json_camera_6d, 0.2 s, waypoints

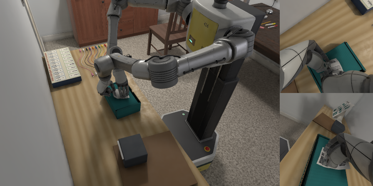R -90 -8 1200, 4 71 70, 26 67 -70, 30, tips 15 28 134, 24 73 136, 6 73 136, -11 73 129. L -158 -13 1149, 49 28 82, 71 -67 -19, 0, tips 17 -41 133, 17 -60 136, 7 -48 68, -11 -47 60. Base. Camera 911, 3 -72 -69
{"right": {"position": [-0.090, -0.008, 1.200], "rotation": [0.965, -0.211, 0.158, 0.260, 0.667, -0.698], "gripper": 0.030, "thumb": [0.015, 0.028, 0.134], "index": [0.024, 0.073, 0.136], "middle": [0.006, 0.073, 0.136], "ring": [-0.011, 0.073, 0.129]}, "left": {"position": [-0.158, -0.013, 1.149], "rotation": [-0.500, -0.681, 0.535, 0.712, -0.675, -0.193], "gripper": 0.000, "thumb": [0.017, -0.041, 0.133], "index": [0.017, -0.060, 0.136], "middle": [0.007, -0.048, 0.068], "ring": [-0.011, -0.047, 0.060]}, "base": [0.000, 0.000, 0.000]}

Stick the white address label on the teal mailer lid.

{"right": {"position": [-0.090, -0.005, 1.206], "rotation": [0.965, -0.219, 0.147, 0.258, 0.673, -0.693], "gripper": 0.031, "thumb": [0.015, 0.028, 0.134], "index": [0.024, 0.074, 0.136], "middle": [0.006, 0.075, 0.137], "ring": [-0.011, 0.075, 0.131]}, "left": {"position": [-0.169, -0.017, 1.140], "rotation": [-0.500, -0.682, 0.534, 0.713, -0.674, -0.193], "gripper": 0.007, "thumb": [0.016, -0.032, 0.134], "index": [0.017, -0.068, 0.134], "middle": [0.007, -0.047, 0.072], "ring": [-0.011, -0.046, 0.064]}, "base": [0.000, 0.000, 0.000]}
